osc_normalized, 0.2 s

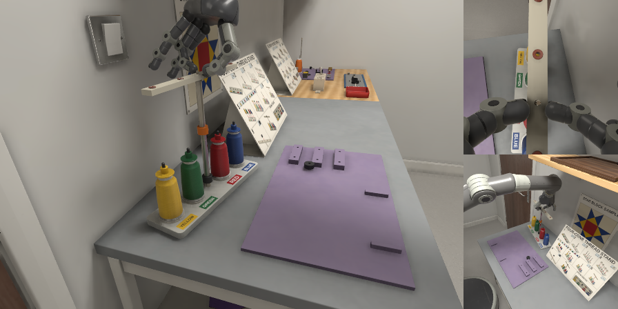R 799 -49 300, 16 44 -88, 98 -21 7, 16, tips 0 -24 160, 30 97 176, 0 15 162, -30 97 176. Base. Camera 511 503 404, 33 -83 -44, -94 -35 -4

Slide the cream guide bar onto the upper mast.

[0.000, 0.000, 0.000, 0.000, 0.000, 0.000, -0.58, 0.000, -0.297, 0.061, 0.000, 0.087, -0.061, 0.000, 0.339, 0.061, 0.000, 0.059, -0.035, 0.000, 0.000, 0.000]
